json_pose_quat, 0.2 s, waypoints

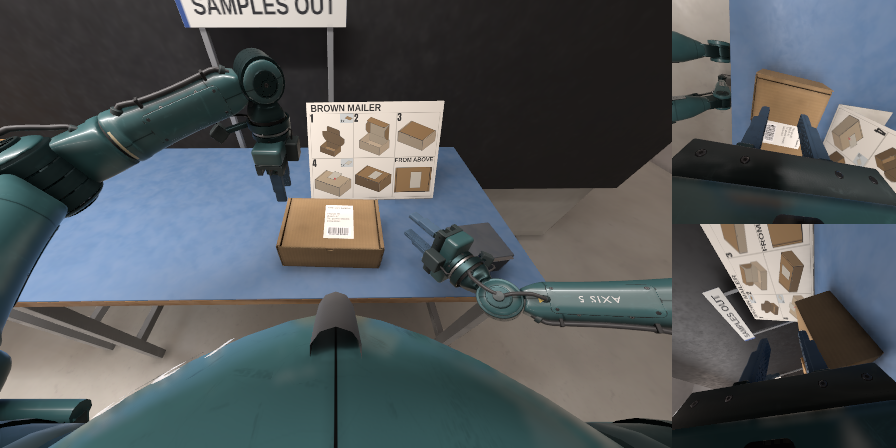R 443 -177 141, 88 46 -12, -13 1 -99, 40. L 487 113 216, 0 0 -100, 100 -3 0, 40. Base. Head 0 49. Camera 108 0 528, 66 0 -75, 0 -100 0
{"right": {"position": [0.443, -0.177, 0.141], "rotation": [0.579, -0.625, 0.409, -0.327], "gripper": 0.040}, "left": {"position": [0.487, 0.113, 0.216], "rotation": [0.000, 0.718, 0.696, 0.003], "gripper": 0.040}, "base": [0.000, 0.000, 0.000], "head": [-0.001, 0.848]}

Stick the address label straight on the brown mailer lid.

{"done": true}
